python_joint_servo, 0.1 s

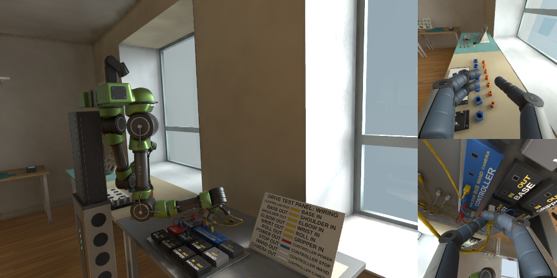R joints 36 -10 111 61 -95 136, 386 -255 151, -6 55 -83, -88 -43 -22, 0, tips 0 -8 143, 12 -1 141, -12 16 147. L joints 39 7 126 1 -62 100, 466 638 423, 15 92 -35, 98 -19 -8, 24, tips 0 21 145, 12 -19 146, -12 -20 147. Torso joints 751. Base. Camera -365 -1282 719, 60 79 -11, 79 -61 -5
right.servo_j([0.634, -0.170, 1.945, 1.061, -1.664, 2.373])
right.gripper.move(0.000)
right.move_thumb(0.000, -0.008, 0.143)
right.move_index(0.012, -0.001, 0.141)
right.move_middle(-0.012, 0.016, 0.147)
left.servo_j([0.675, 0.128, 2.206, 0.012, -1.086, 1.741])
left.gripper.move(0.024)
left.move_thumb(0.000, 0.021, 0.145)
left.move_index(0.012, -0.019, 0.146)
left.move_middle(-0.012, -0.020, 0.147)
torso.move(0.751)
base.move(0.000, 0.000, 0.000)

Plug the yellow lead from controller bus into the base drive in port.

right.servo_j([0.747, -0.224, 1.857, 1.170, -1.694, 2.327])
right.move_thumb(0.000, 0.012, 0.132)
right.move_index(0.012, -0.007, 0.137)
right.move_middle(-0.012, -0.011, 0.134)
left.servo_j([0.674, 0.129, 2.204, 0.010, -1.086, 1.742])
